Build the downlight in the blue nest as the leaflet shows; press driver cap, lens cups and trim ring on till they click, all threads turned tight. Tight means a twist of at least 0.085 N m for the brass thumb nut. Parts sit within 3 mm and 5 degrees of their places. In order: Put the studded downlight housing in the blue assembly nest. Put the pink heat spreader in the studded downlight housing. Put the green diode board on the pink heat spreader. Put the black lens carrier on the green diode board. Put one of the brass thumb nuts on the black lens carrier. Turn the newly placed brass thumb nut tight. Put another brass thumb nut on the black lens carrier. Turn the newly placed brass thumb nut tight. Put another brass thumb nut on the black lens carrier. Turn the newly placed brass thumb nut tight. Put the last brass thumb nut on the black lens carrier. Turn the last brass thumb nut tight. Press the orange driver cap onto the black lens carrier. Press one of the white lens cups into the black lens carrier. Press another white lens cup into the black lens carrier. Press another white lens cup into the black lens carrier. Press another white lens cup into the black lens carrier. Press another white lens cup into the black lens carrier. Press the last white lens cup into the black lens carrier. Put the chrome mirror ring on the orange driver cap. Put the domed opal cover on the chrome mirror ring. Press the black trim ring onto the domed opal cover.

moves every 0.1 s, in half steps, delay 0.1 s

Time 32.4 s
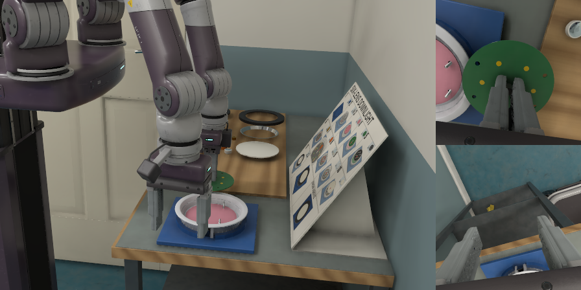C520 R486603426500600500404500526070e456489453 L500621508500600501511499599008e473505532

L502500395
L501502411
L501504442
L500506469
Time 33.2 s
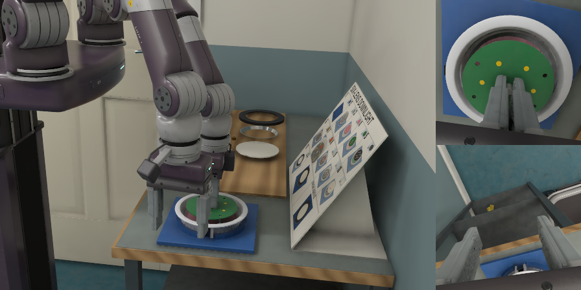C520 R486603426500600500404500526070e456489453 L501622484500600500511500599008e469518525

hold
hold
L498498503
hold
L498498503
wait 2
L498498503
L498500503
L498502503
L498504503
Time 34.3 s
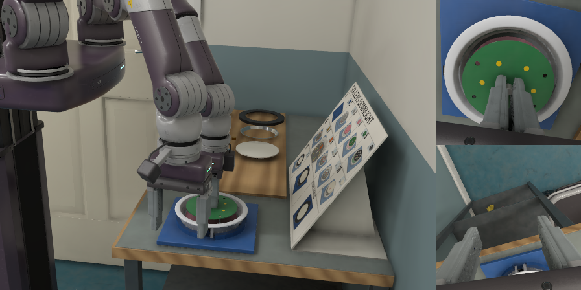C520 R486603426500600500404500526070e456489453 L501623484500600500511500599008e469518525

L498506503
L498506503
L499506502
L499508502
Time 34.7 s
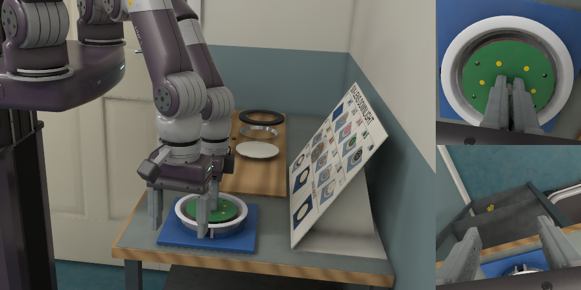C520 R486603426500600500404500526070e456489453 L501624484500600500511500599008e469520525

L499508502
L498508503
L496508502
L497508501
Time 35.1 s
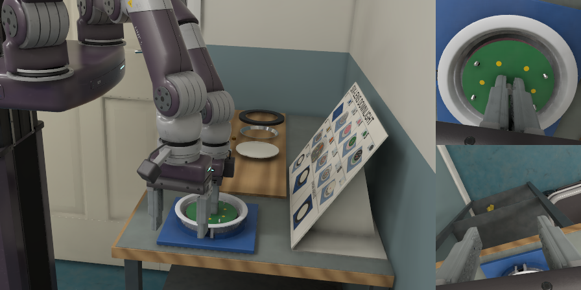C520 R486603426500600500404500526070e456489453 L501627484500600500511500599008e469522525

L499508502
L499508502
L499498502
L498498503
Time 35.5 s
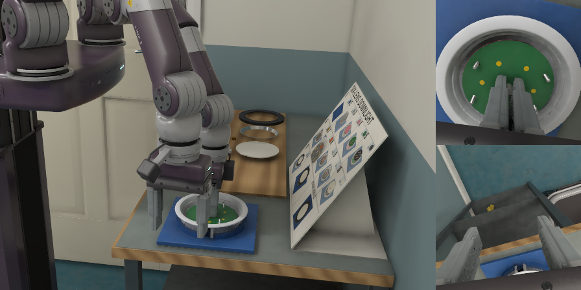C520 R486603426500600500404500526070e456489453 L501628484500600500511500599008e469523525

hold
hold
hold
hold
L499498502500500500514
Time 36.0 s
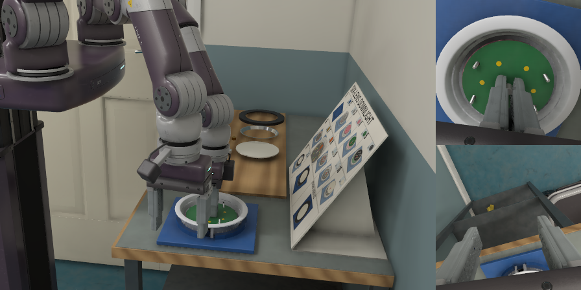C520 R486603426500600500404500526070e456489453 L501628484500600500511500599008e469522525

hold
hold
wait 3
L498496503
L498488503
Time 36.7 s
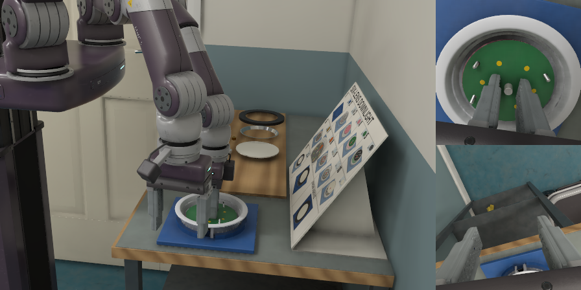C520 R486603426500600500404500526070e456489453 L501628484500600500511500599022e469522525

L498480503
L499468502
L497458501
L496460502
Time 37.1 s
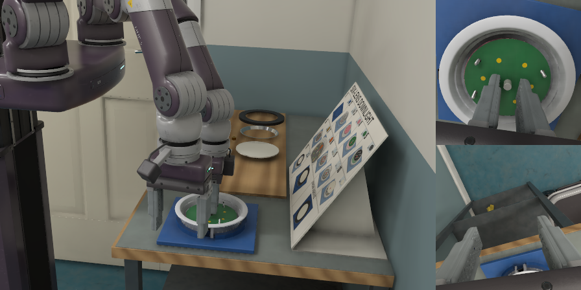C520 R486603426500600500404500526070e456489453 L501623484500600500511500599022e469517525

L498470503
hold
L499492502
hold
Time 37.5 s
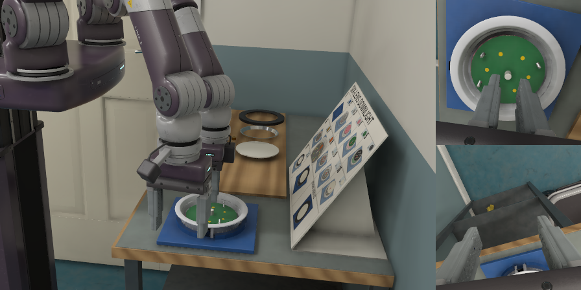C520 R486603426500600500404500526070e456489453 L501618484500600500511500599022e468513526

hold
hold
B500504501
B501513502
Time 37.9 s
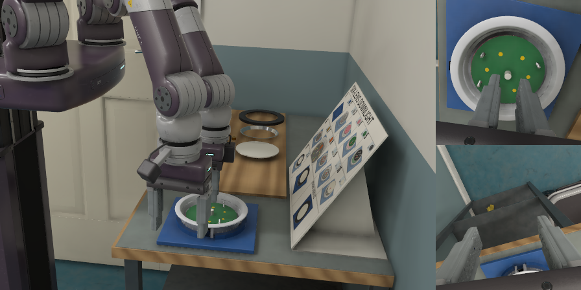C520 R486604426500600500403500526070e456489454 L501618485500600501511499599022e468513526

B501524504
B501535507
B501544509
B502552510
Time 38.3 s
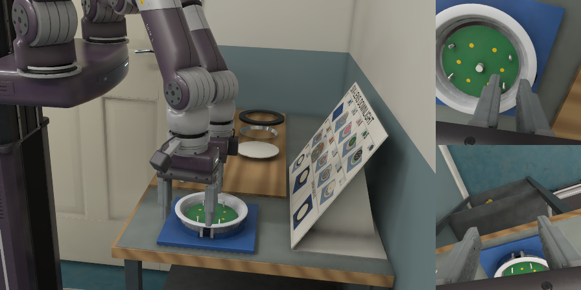C520 R491603442500600500403500524070e460488469 L504618501500600500509499600022e471513542

B502558511
B502563512
B502565512
B502567513
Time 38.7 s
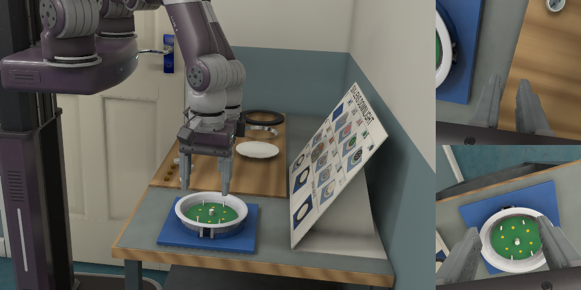C520 R498603472500600500402500521070e467489498 L509618531500600500506500600022e475513571

B502566513
B502564512
B502558511
B502551510
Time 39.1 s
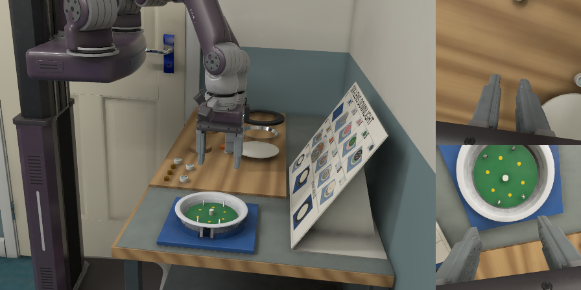C520 R505603503500600500402500517070e472489527 L514618563500600500502500600022e478513601

B502543508
B501535507
B501525505
B500514503
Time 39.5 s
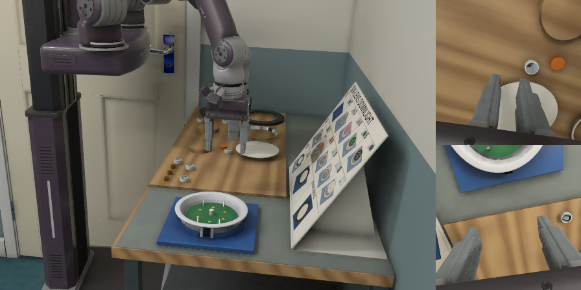C520 R508603521500600500401500515070e475489544 L516618581500600500500500600022e479514618

hold
hold
hold
hold
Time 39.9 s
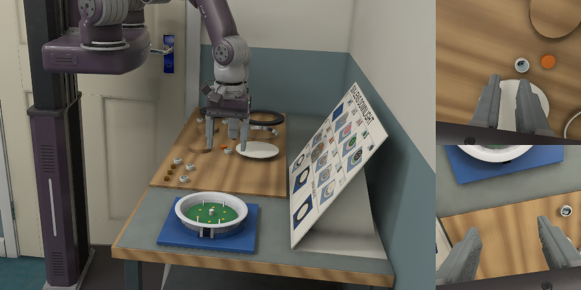C520 R508604521500600500401500515070e475489545 L516618581500600501500499600022e479514619

hold
hold
hold
hold
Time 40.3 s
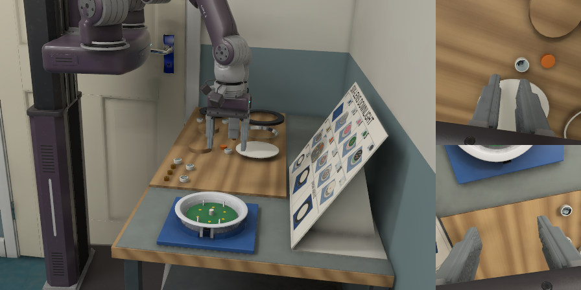C520 R508603522500600500401500515070e475489546 L516618582500600500500500600022e479513619

R503500518500496500496 L492498516500502500540
R507500542500488500500 L483496534500504500540
R512502571500480500500 L473496559500508500526
R516506595500474500500 L466496578500512500500
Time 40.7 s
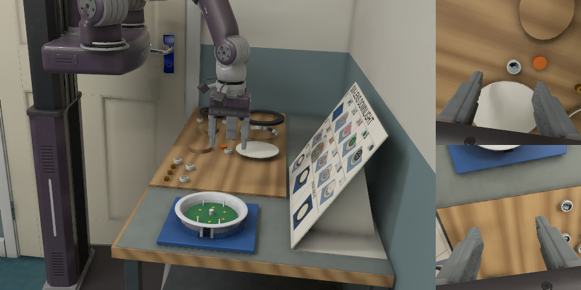C520 R510604530500600500400500507066e477488550 L513617588500600500503500600066e479507621

R520508611500470500500 L461494589500514500500
R520508619501468498500 L460494591500514500500
R516510621501468498500 L463496590502512501500
R514508624501468498500 L464496588502514501500
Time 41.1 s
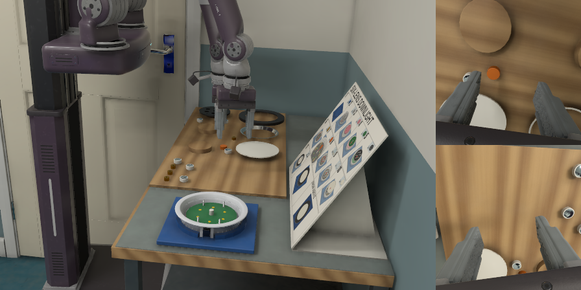C520 R514606554500600500401500484066e482488565 L505617607500600500513500599066e480496628

R515508627503466499500 L464496588502514501500
R514510629502466501500 L465496587502514501500
R511510630501468498500 L469496584503514499500
R508508630503468499500 L471496584503514499500
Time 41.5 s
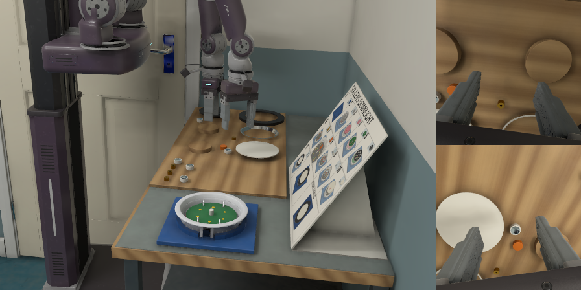C520 R518609582500600499408500460066e485489582 L498616626501600500524500597066e482491636

R507508629503466499500 L473496582500514500500
R504508630503466499500 L477496582502514501500
R501510630503468499500 L481496580502514501500
R501510635503468499500 L480496582502514501500
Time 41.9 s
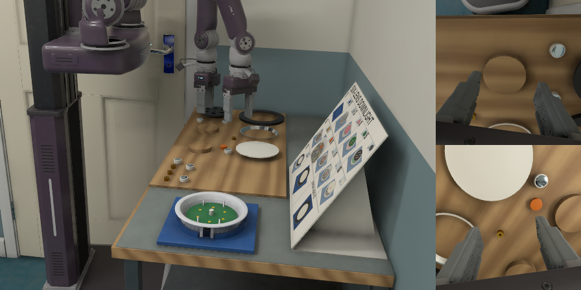C520 R519611609500600499421499439066e486493600 L492615643500600499534501594066e485488646

R497508633503466499500 L482496581503514499500
R496508632503466499500 L485494580503514499500
R494508631503468499500 L487494577503512499500
R493510628503470499500 L489496578503512499500
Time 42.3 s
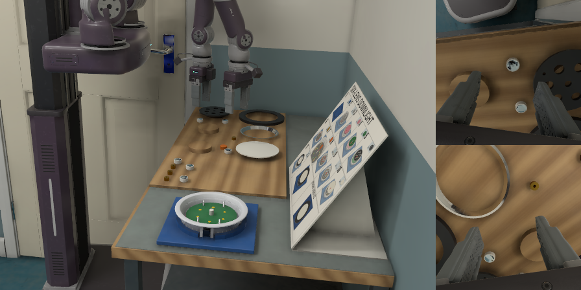C520 R519613637500600499438499421066e483499617 L489615661500600499544500590066e484487661

R492510622503474499500 L490500584503512499500
R490510614503480499500 L491504586503508499500
R490510600 L490508584
R491510586503496499500 L492510577
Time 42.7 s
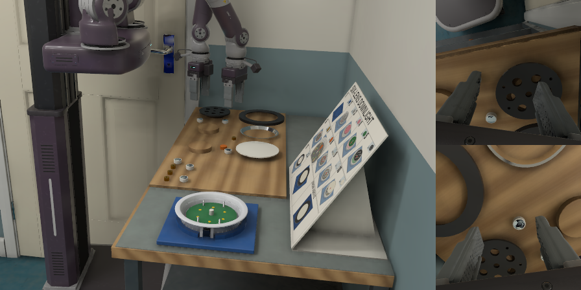C520 R517616662500600499450499413066e480509630 L487615679501600500549500587066e486488678

R494506562 L495508558
R497504538 L497504538
R498500518 L498500518
Le438506497
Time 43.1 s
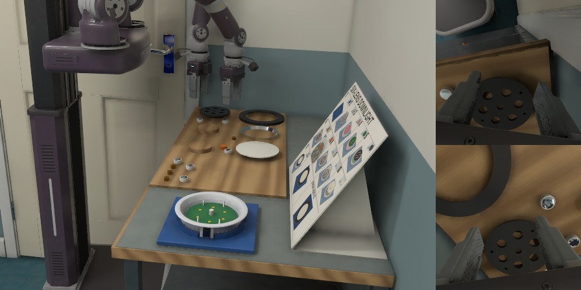C520 R517617672500600500451500413066e479514635 L486617689501600500549500587066e486489688

R498498499 L498500499500502500500
Le424508486
hold
Le423504483
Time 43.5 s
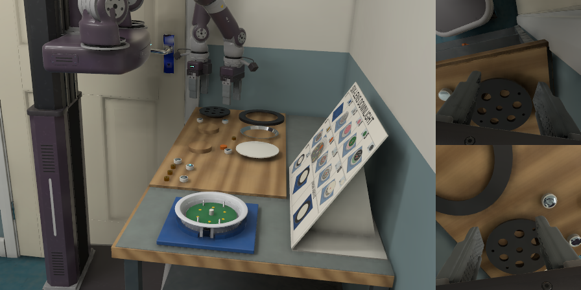C520 R517617672500600500451500413066e479514635 L486617689500600500550500587066e486489688

Le423504483
R498498496 L499498494
R499498494 L500496493
Le422504482
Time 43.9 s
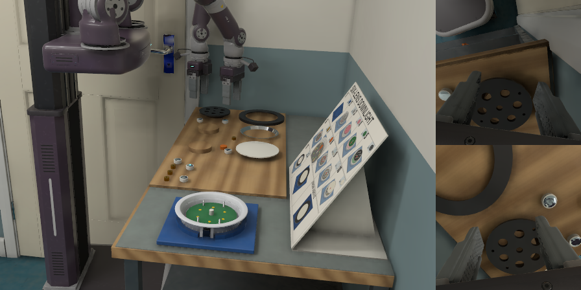C520 R517617672500600500451500413066e479514635 L487617688500600500550500587066e487489687

R499498497 Le427506485
Le426508489
Le426508489
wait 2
R498506496500500500497 L498508496500500500497
R497516493 L498518496
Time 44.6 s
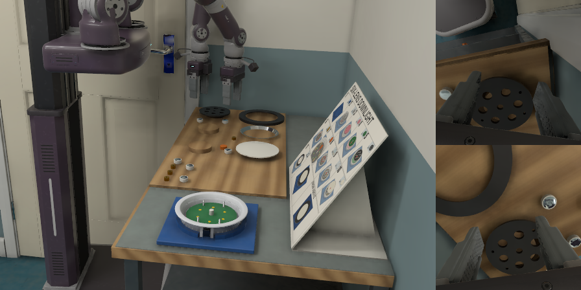C520 R517617671500600500451500413066e479515635 L487617688500600500550500587066e487490687

R497528493 L500528496
R497538493 L503538495
R497538493 L503540495
R496534495 L503534495
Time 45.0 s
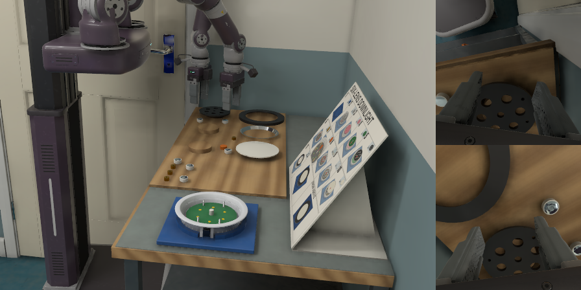C520 R516625670500600500451500413063e480521635 L487624687500600500550500587063e491498687

R494524499 L501522494
R490512501 L503512495
R489504503 L506504494
R488500504 L509500494
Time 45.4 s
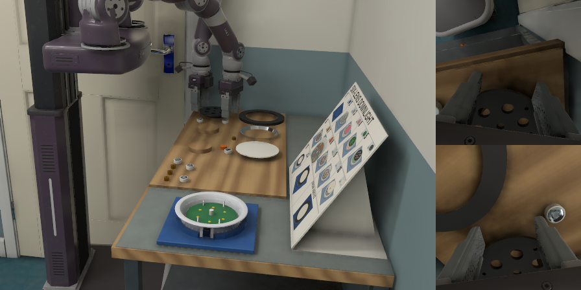C520 R515629670500600500451500413063e479523636 L488629687500600500550500587063e492502686

R488500504 L509500494501500498500
R487500506 L511500493
hold
hold
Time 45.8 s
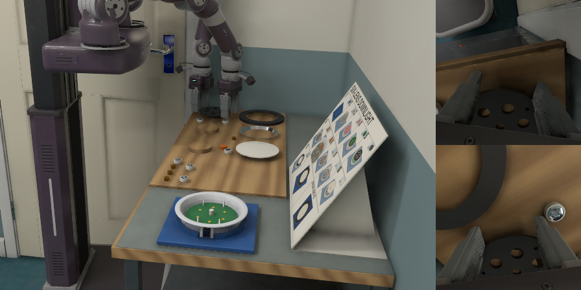C520 R515629670501600499452500412064e479523636 L488629686499600501549499587064e493502685

R488494504 L513494494
R488488504 L512488496
R488478504 L514478497
R486472503 L512468496
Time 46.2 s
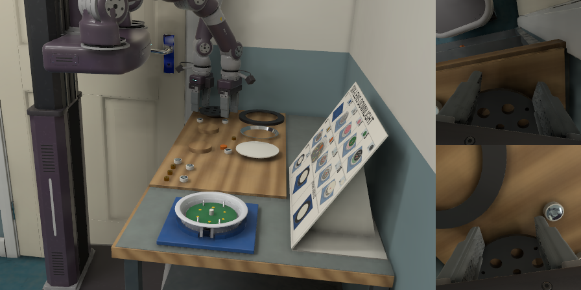C520 R515628670501600499452500412064e478521636 L488628686498600501549500587064e492500685

R488468504 L512464496
R488470504 L514466497
R488474504 L514474497
R488482504 L514482497
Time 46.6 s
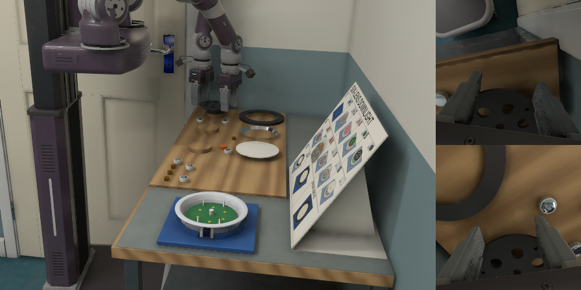C520 R515622670502600499452500412064e478516635 L488622686498600501549500587064e489494685

L514488497
R488496504
hold
hold
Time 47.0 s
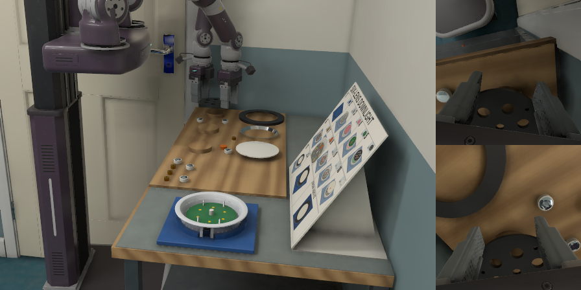C520 R515620670501600499452500413064e478515635 L488620686498600501549500587064e489493685

hold
B500495498
B500487495
B499477491
B499467487
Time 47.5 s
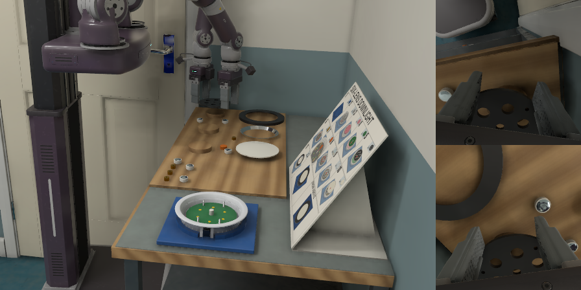C520 R515620666501600498451499413064e478515629 L489621683498600501550500587064e490493678

B499458484
B498451481
B498445478
B498440477
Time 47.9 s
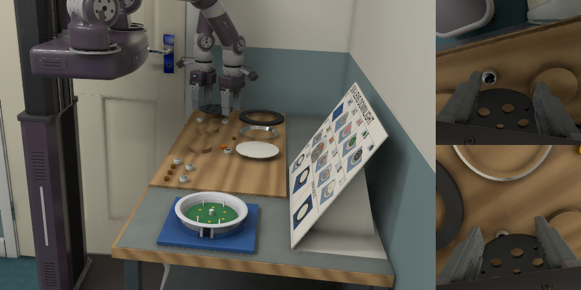C520 R516620641501600499446500416064e477515604 L490621659498600501554500584064e491493653

B497435475
B497432474
B497432473
B497431473
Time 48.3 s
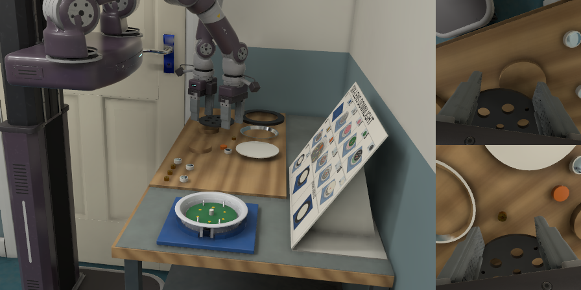C520 R515620605501600499440500420064e473515571 L490620624498600502561500580064e491493618

B497433474
B497435475
B498440476
B498447479
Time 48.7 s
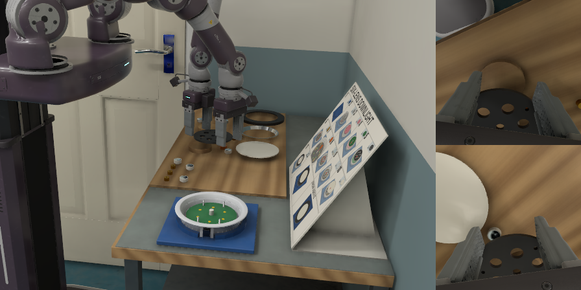C520 R511620567501600499434500425064e466515538 L488620589498600502567500574064e488493584

B498452481
B499461485
B499469488
B499478491
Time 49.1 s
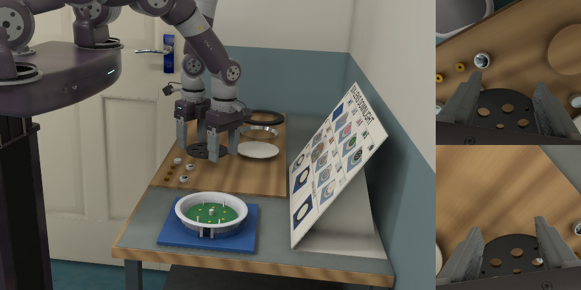C520 R506620543501600499430500429064e461515518 L485620565499600502571499571064e485493562

B500488495
hold
hold
hold
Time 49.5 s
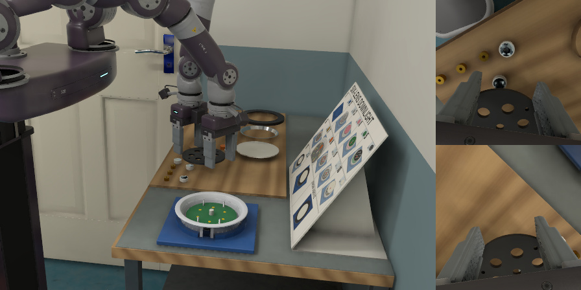C520 R505620537501600499429500429064e460515514 L484620560499600502571500570064e485493559

hold
hold
hold
hold
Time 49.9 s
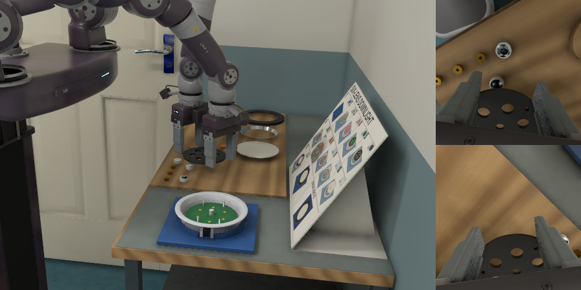C520 R505620538501600499429500429064e460515514 L484620560499600502571500570064e485493559

hold
R493498493503500502500 L514494478496498495500
R495496474503498502500 L514494455496496495500
R497494448503494502500 L514492429498494496500
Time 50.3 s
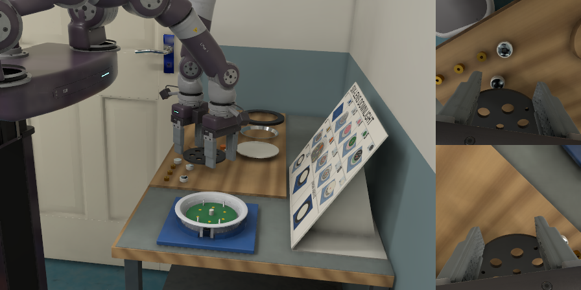C520 R506620536501600499430500429064e461514512 L484620558498600501571500571064e484493555

R500496429503490502500 L516492406499490494500
R502496417502490504500 L517492393497488493500
R504498415502490504500 L517492390496490495500
R501498430502492504500 L517492409496492495500
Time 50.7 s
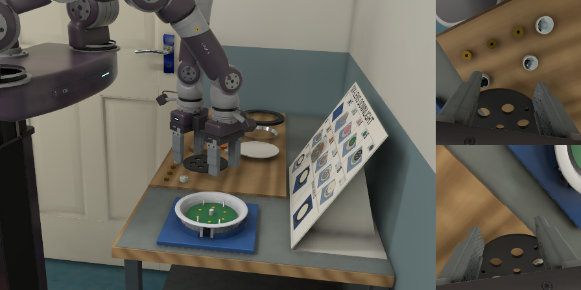C520 R508619519501600500436501423064e463510502 L485620540499600502565500576064e480493538

R497500451501494503500 L517490431498494496500
R497498463499496502500 L517490442498494496500
R497498463501496503500 L517492442
R497500456501494503500 L516492448497496493500
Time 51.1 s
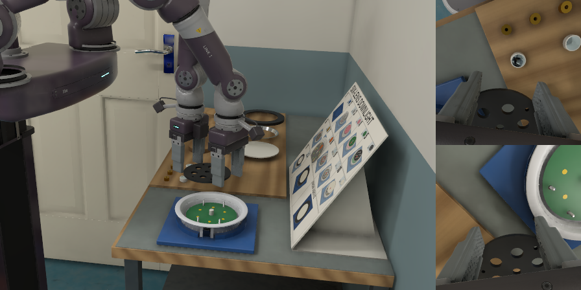C520 R509619508502600500440501420064e465509496 L485620527498600501560500580064e479493529

R501500434501492503500 L512492465
R500502425500490504500 L510494485
R496500453
R498498485
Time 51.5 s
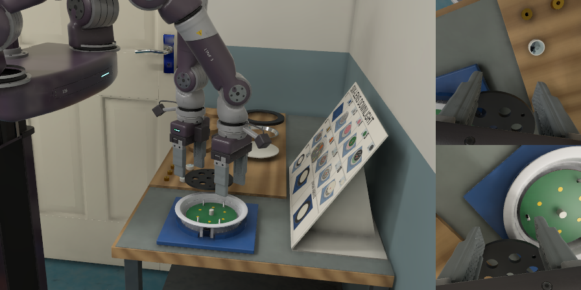C520 R510620495500600500445500417063e466508488 L487620522500600500559500581063e478492527

hold
R497498501
hold
hold
